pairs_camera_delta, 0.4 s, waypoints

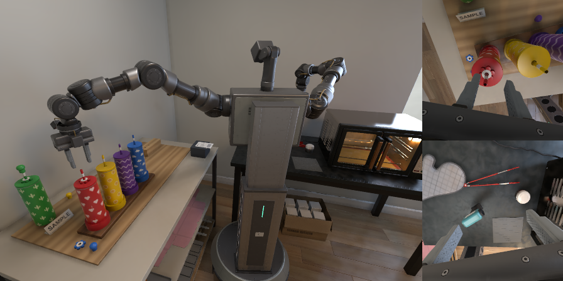R 677 -255 1524, 0 90 43, 100 1 -2, 110. L -480 79 717, -1 90 43, 64 -32 70, 42. Base. Camera 1532, 0 -90 -43

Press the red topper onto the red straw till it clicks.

R: position x=-1 y=+0 z=+0 | L: position x=-39 y=-6 z=+143 rotation rx=+0.2 ry=-22.3 rz=-10.6 | base forward=+0 left=+0 turn_left=+0.0
